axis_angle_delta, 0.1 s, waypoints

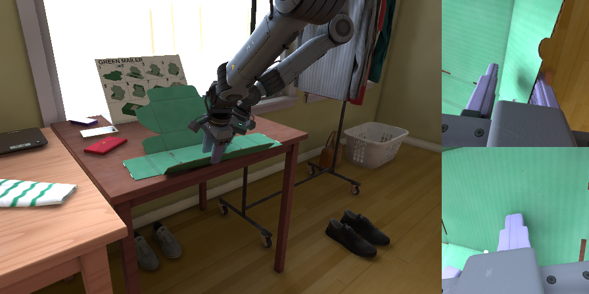R 226 131 17, 32 32 -89, -31 -85 -42, 0. L 181 257 50, 28 -12 -95, -86 40 -31, 43. Base. Camera -309 948 429, 51 -77 -39, -83 -55 1

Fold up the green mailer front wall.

right position: -0.1 -0.1 -0.4; rotation: -0.32 0.74 0.59 0.3; gripper: 0.0
left position: 1.1 -0.7 0.4; rotation: 0.34 0.93 0.13 4.3; gripper: 4.2
base: 0.0 0.0 0.0
